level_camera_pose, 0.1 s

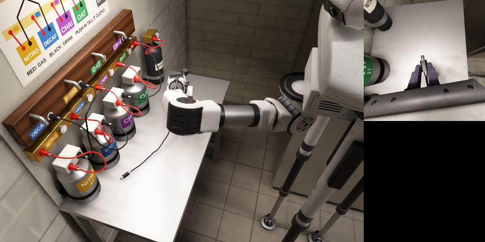R -31 854 955, 5 84 54, 99 1 -11, 17. Base. Camera 987, -3 73 69, 100 4 0
R492714489505584554599501489017 B500500500

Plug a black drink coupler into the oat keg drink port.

R493706492495584554600501507000
